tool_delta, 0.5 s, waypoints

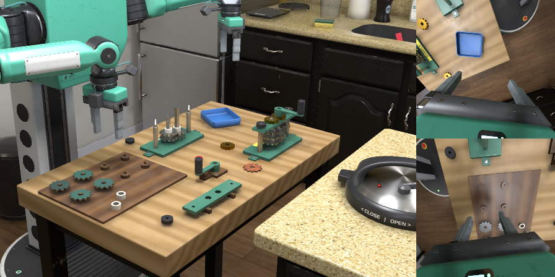R -250 584 1390, 2 100 0, 85 -2 -52, 61. L 77 495 1852, 0 100 -2, -31 2 95, 110. Base. Camera 699, 1 40 92, 100 -1 0

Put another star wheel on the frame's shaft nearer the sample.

R414485543501500496500 L501500500 B500500500
